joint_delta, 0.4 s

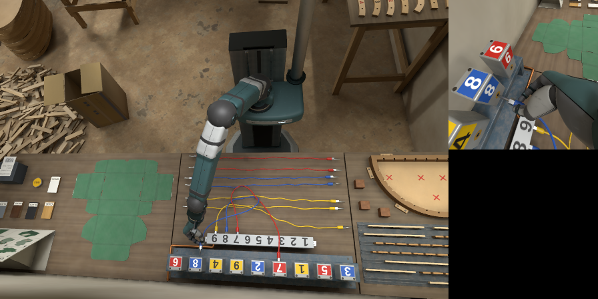R joints 25 46 89 15 84, 687 -247 152, 56 40 -72, 0 -88 -48, 2, tips 17 35 124, 16 59 125, 7 45 62. Torso joints 700. Base. Camera 755 30 1388, -37 -14 -92, -5 99 -14

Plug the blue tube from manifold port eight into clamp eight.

R498509482509497498t500511497i502489496m500499501 B500500500
